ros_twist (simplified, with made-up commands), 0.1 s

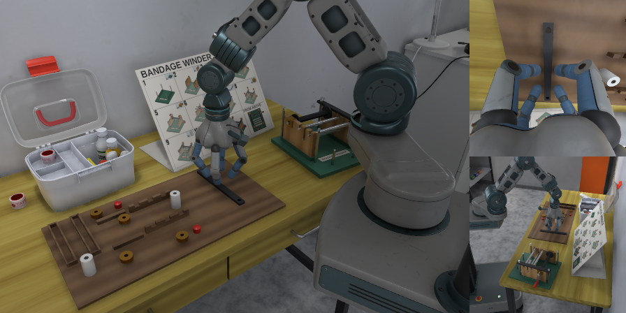R 505 -74 58, 0 0 -100, 90 43 0, 42, tips 0 -31 158, 30 0 157, 0 31 157, -30 0 158. Base. Camera 32 637 624, 44 -73 -52, -86 -52 0

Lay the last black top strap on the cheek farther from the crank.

twist: {linear: {x: 0.000, y: 0.000, z: -0.061}, angular: {x: 0.00, y: 0.00, z: -0.09}}
gripper: {position: 0.042}
thumb: {thumb_x: 0.000, thumb_y: 0.000, thumb_z: 0.000}
index: {index_x: 0.000, index_y: 0.000, index_z: 0.000}
middle: {middle_x: 0.000, middle_y: 0.000, middle_z: 0.000}
ring: {ring_x: 0.000, ring_y: 0.000, ring_z: 0.000}
cmd_vel: {linear: {x: 0.000, y: 0.000}, angular: {z: 0.00}}
